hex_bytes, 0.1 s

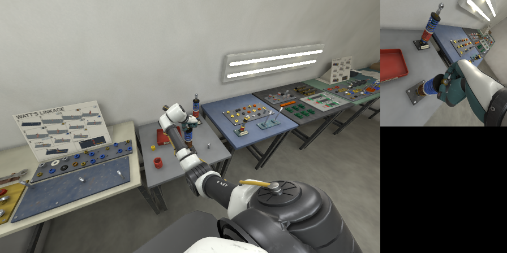R -11 561 573, 0 100 -1, 63 1 78, 6, tips 18 32 106, 18 63 108, 6 44 74, -10 40 66, -21 39 59. Base. Head -32 43. Camera 807, 0 68 73, 100 0 0

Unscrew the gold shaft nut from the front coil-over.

80480C7F38127F8595FFF8058237F28017F27F0800800800800800800800800800800800800800800
